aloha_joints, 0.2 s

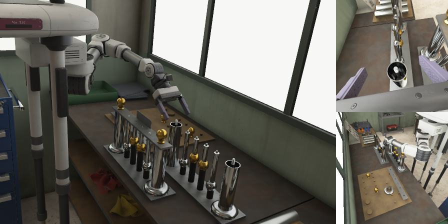R joints -54 104 87 137 73 32 6, 567 -260 1064, 6 -76 -65, -100 -8 0, 110. Torso joints 683. Base. Camera -270 -1229 1563, 59 72 -36, 79 -60 9
[-0.934, 1.823, 1.521, 2.387, 1.282, 0.559, 0.098, 1.00, 0.683, 0.000, 0.000, 0.000]

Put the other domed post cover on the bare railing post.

[-1.055, 1.789, 1.441, 2.374, 1.185, 0.646, 0.182, 1.00, 0.683, 0.000, 0.000, 0.000]
